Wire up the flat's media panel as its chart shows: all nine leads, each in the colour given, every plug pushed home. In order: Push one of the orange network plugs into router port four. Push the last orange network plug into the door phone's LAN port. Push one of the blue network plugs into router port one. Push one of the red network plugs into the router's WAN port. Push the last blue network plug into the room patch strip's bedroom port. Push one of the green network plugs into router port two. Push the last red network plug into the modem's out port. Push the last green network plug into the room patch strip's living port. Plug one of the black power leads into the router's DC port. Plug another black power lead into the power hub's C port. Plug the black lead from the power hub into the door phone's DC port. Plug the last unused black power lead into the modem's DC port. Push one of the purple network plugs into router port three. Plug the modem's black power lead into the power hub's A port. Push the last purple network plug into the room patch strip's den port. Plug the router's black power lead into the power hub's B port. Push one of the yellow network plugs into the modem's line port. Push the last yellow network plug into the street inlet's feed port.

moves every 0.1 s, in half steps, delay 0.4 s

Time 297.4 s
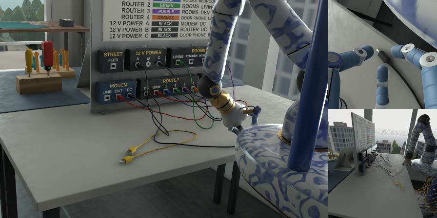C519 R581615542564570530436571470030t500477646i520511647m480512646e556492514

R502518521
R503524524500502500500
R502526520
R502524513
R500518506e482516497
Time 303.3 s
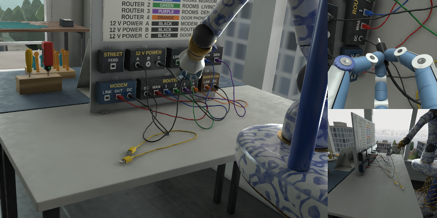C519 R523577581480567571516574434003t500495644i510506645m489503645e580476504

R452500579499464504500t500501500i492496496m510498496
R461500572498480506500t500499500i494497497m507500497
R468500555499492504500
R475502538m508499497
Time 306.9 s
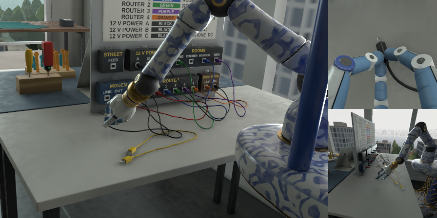C519 R460618554448571548552571453004t500494644i511505646m489503646e540509513

hold
R500500500
hold
R500502500
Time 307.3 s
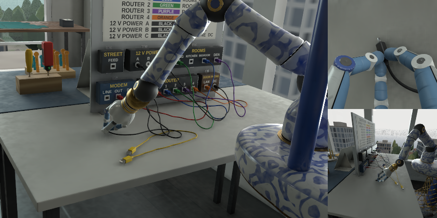C519 R460622553447570548552571453004t500494644i511505646m489503646e539511514

R500504500
R500506500
R500506500
R502506501
R502506501
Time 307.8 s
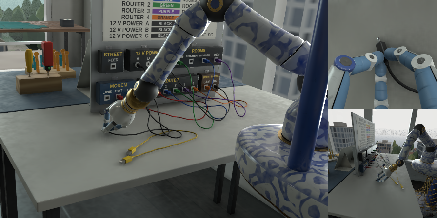C519 R460622553447570548552571453004t500494644i511505646m489503646e539512515

R500506500
R500506500
R500500500
hold
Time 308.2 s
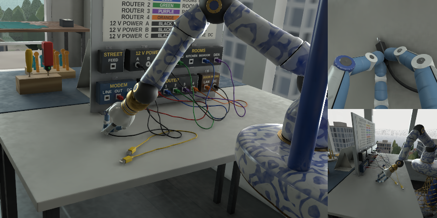C519 R460623553447570548552571453004t500494644i511505646m489503646e538513515

hold
hold
hold
hold
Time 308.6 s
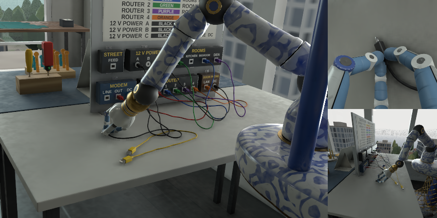C519 R460624553447570548552571453004t500494644i511505646m489503646e538513515

hold
R502500501t500501500i496499499m504500499
R502498501t500499500i501500500m499500500
Rm499501500
Rt500498500i501501500m499501500
Rt500497500i502502500m498501500
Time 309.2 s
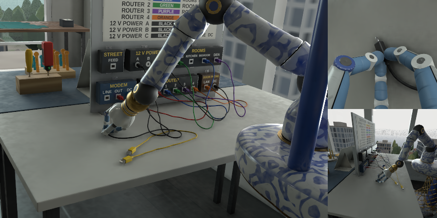C519 R460624553447570548552571453004t500494644i512505646m489503646e538513515

Rt500495500i503502500m497502500
Rt500489501i507505500m493506500
Rt500488502m493506500
Rm495505500
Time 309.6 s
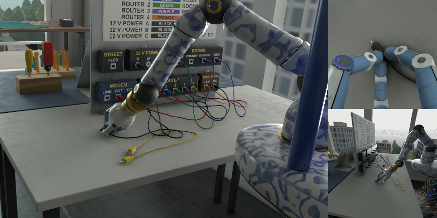C519 R460624553447570548552571453007t500492645i513506647m488504646e538513515

Ri503503501
Rt500498500i503503500m498503500
Ri503504501m498503501
R500500500m498504501
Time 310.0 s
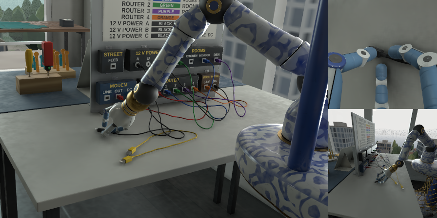C519 R460624553447570548552571453024t500480646i518509646m482508646e538513515

R500498500i502504501
R500496500
R500496500m499503501
R500492500
R502484501m499502501
R510476503i499499500m500499500
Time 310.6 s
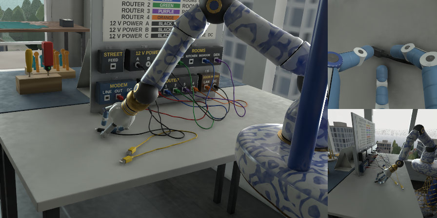C519 R460623553447570548552571453029t500477646i520511646m481511646e538513515

R517470505i499498500
R521472507
R522478509498500499500m501499500
R518486508
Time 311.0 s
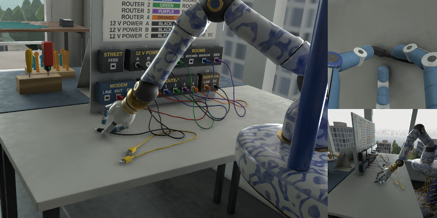C519 R460621553447570548552571453032t500477646i521513647m480513647e539511515

R513490504
R508494502
hold
hold
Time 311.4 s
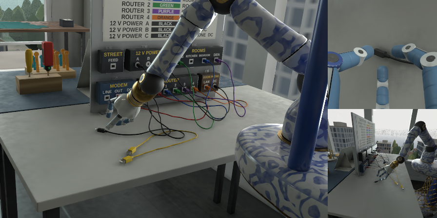C519 R464616555447571547552571452030t500477646i520512647m480512647e543505516

R498500499500498500500
R494502500500490500500
R487506500500478500500
R480508502500466500500
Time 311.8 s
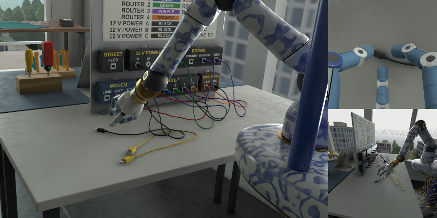C519 R466614556447571547552571452030t500477646i520512647m480512647e545504516

R477510501499458502500
R474512502499456502500
R474514504499458502500
R476518503499474502500
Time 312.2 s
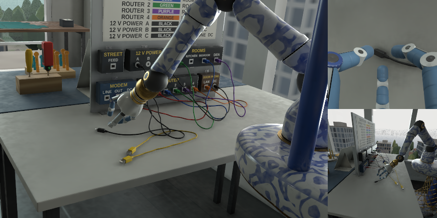C519 R465615555444571543557570457030t500477646i520512647m480512647e546505520

R482522503
R492520500499498502500
R497514501
R500510500
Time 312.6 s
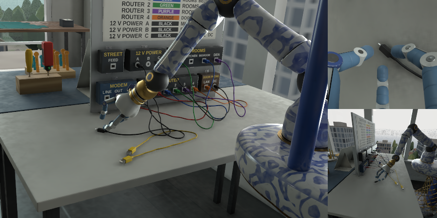C519 R459619555434571524567570477030t500477646i520512647m480512647e551510535

R501508498
R500504500
hold
hold
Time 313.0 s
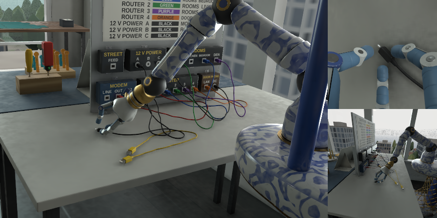C519 R457623556433571521568571479030t500477646i520512647m480512647e550515538

R501504503500496500500t500504500i496498500m505498500
R503504503500494500500
R503504503500496500500t500504500i496499500
R502504501t500504500i496499500m505498500
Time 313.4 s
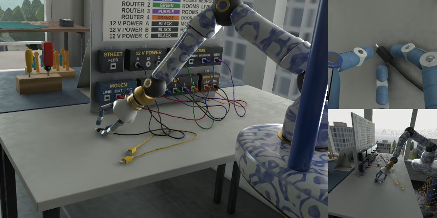C519 R457624555432571521568571479029t500477646i520511646m481510647e550516539

Rt500504500i496499500
R500504500t500504500i496499500m504499500
Rt500504500i500501500m500501500
R500502500t500504500
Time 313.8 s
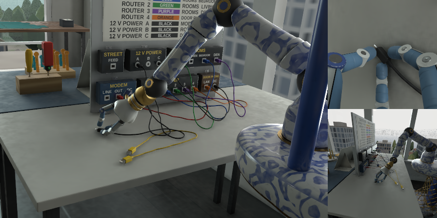C519 R457624556432571519568571481019t500482646i516508646m485507646e551517541

Rt500504500m500502500
R500498500t500504500
R500486500t500504500
R502470501t500505500
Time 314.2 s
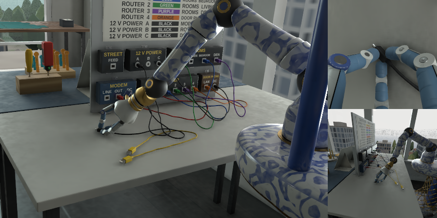C519 R457625556432571519568571481012t500487646i514506646m487505646e551517541

R506450502t500505500i500501500
R511440504t500501499i497499499m504498498
R518444508t500503497i492496497m508495496
R522456511t500506495i488493494m512493493
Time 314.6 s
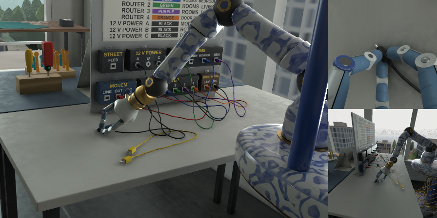C519 R457623556432571519568571481011t500492646i515508646m487507647e551516541

R520470510m512494494
R515482507
R508490502500498500500i489496494
Rm511496494
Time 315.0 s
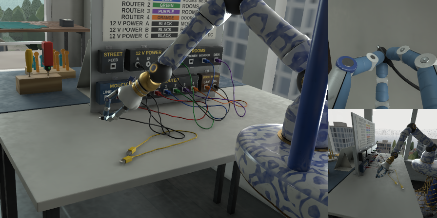C519 R461611557432571519568571481006t500495645i513507646m488506646e556507539

hold
hold
R513484498500504500500t500510494i483493490m517492489
R528466496501508503500t500513492i478490487m522490486e520464477
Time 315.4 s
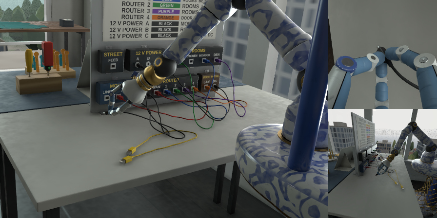C519 R463607558432571519568571482004t500496644i513506645m489505646e561503539

R547448498501512504500t500513492i478490486m522490485e535448469
R561438500503516505500e546438462
R569438507503520505500m522490485
R573442515503524505500
R576448524505526506500
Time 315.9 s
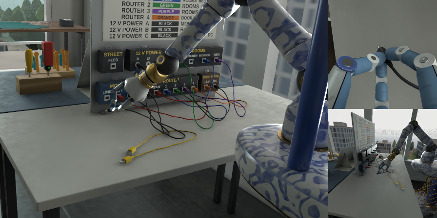C519 R466604558432570521567572480003t500497644i513506645m489504645e563499537

R578454533506528506500
R578462539506530506500
R576468545506530506500
R572472550506530506500
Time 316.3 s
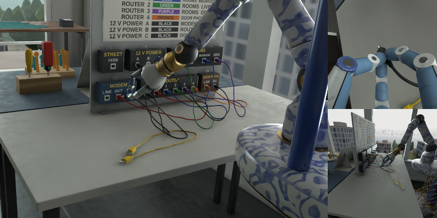C519 R481590560432566532560575472003t500497644i512506645m489504645e574486528

R568472557506530506500
R556476568507528504500t500511493i477491486m523491485
R540480580507526504500
R511486585507524504500
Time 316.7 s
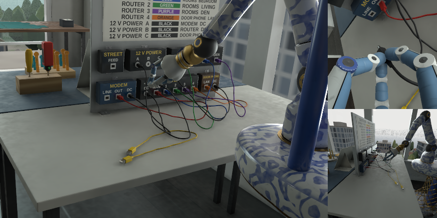C519 R498581568438561549549580464003t500497644i512506645m489504645e584479521

R484494589508522502500e464522528
R464500587506516502500
R454502580504510501500
R457504570502506501500
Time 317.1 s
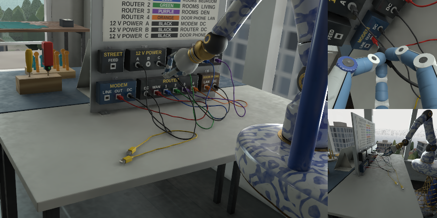C519 R511575584447555564537583459003t500497644i512506645m489505645e588477519

R461504557
R470502541
R480502525
R490500512
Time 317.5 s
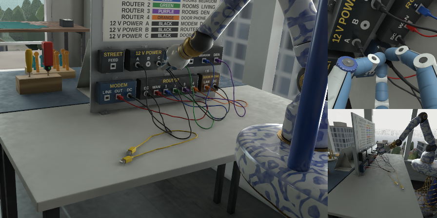C519 R505575603454552572530585458003t500497644i512506645m489505645e579483527

hold
R500500500
hold
Ri477492485m524492484
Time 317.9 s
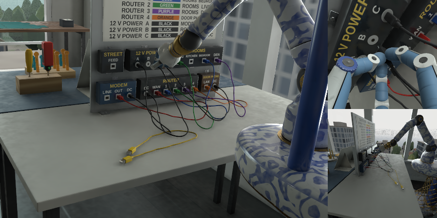C519 R498576613455552573530586458003t500497644i512506645m489505645e574488532

hold
R497500501
R494500505498496499500
R494502506498494499500
R496502507498496499500t500510494
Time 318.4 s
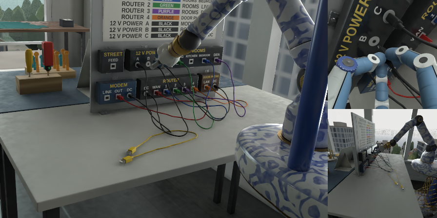C519 R497575613455551573530586458003t500497644i512506645m489505645e574489532

R496500505497496501500
R497498501
R500498500500500500500
hold
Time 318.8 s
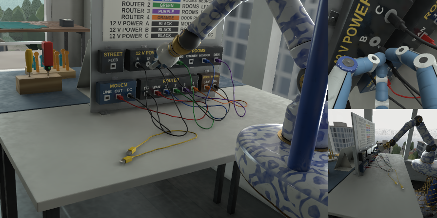C519 R496576614453552571531585458003t500497644i512506645m489505645e574489533

hold
hold
R499500502502500501500
R496502505
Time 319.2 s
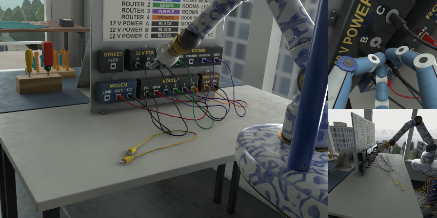C519 R496576615452553570531585457003t500497644i512506645m489505645e575490534

R496502507502500501500
R496500507t500509495i476492485m525492484
R495500509
R495500509
R496500507
